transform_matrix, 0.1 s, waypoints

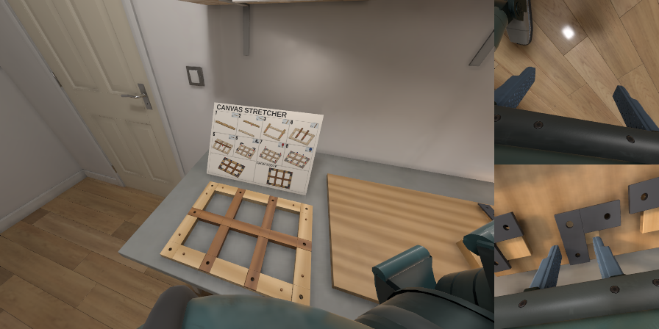R -45 -791 869, -1 0 -100, 79 -61 -1, 45. L 21 369 402, 1 -1 -100, -1 100 -1, 110. Base. Head -20 39. Camera 110 -29 1342, 73 -27 -63, -34 -94 0
right matrix: 0.612 0.791 -0.007 -0.045 0.791 -0.612 0.000 -0.791 -0.005 -0.006 -1.000 0.869; gripper: 0.045
left matrix: -1.000 -0.010 0.007 0.021 -0.010 1.000 -0.007 0.369 -0.007 -0.007 -1.000 0.402; gripper: 0.110
base: 0.000 0.000 0.000
head: -0.350 0.685

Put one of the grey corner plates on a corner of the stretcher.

right matrix: 0.612 0.791 -0.007 -0.045 0.791 -0.612 0.000 -0.791 -0.005 -0.006 -1.000 0.870; gripper: 0.004
left matrix: -1.000 -0.002 0.001 0.021 -0.002 1.000 -0.001 0.370 -0.001 -0.001 -1.000 0.402
base: 0.000 0.000 0.001
head: -0.347 0.686
